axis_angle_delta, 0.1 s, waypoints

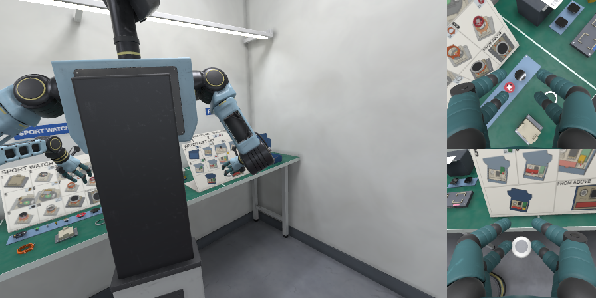R 415 -370 128, 72 39 -57, 39 -91 -12, 27, tips 19 -22 131, 19 22 131, -19 22 131, -19 -22 131. L 446 331 208, 51 -20 -84, -47 -88 -8, 39, tips 19 28 131, 19 -28 131, -19 -27 131, -19 27 131. Base. Camera -622 -61 506, 94 -27 -23, -29 -95 -8

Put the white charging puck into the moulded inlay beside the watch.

right position: 0.0 0.0 0.0; rotation: -0.88 -0.36 -0.30 0.4; gripper: 2.7; thumb: 0.0 0.0 0.0; index: 0.0 0.0 0.0; middle: 0.0 -0.2 -0.1; ring: 0.0 0.2 0.0
left position: 0.0 0.0 0.0; rotation: -0.88 0.47 0.04 0.1; gripper: 3.9; thumb: 0.0 -0.1 0.0; index: 0.0 0.0 0.0; middle: 0.0 0.0 0.0; ring: 0.0 0.0 0.1
base: 0.6 -0.5 -0.2
